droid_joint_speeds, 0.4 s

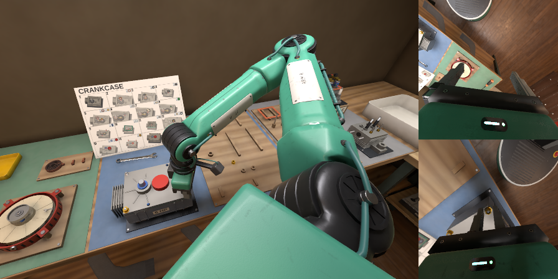R joints 112 61 -126 141 -97 72 -136, 362 -252 99, 0 0 -100, -57 82 0, 22. L joints 151 55 -124 108 126 -99 46, 465 316 428, 0 0 -100, 0 100 0, 110. Torso joints 631. Base. Head -49 42. Camera 109 -63 598, 49 -55 -68, -75 -66 0

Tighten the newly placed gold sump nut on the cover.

[0.00, -0.01, 0.01, -0.01, 0.01, -0.01, 0.00, 1.00, 0.00, 0.00, 0.00, 0.00, 0.00, 0.00, 0.00, 0.00, 0.000, 0.000, 0.000, 0.000, 0.00, 0.00]
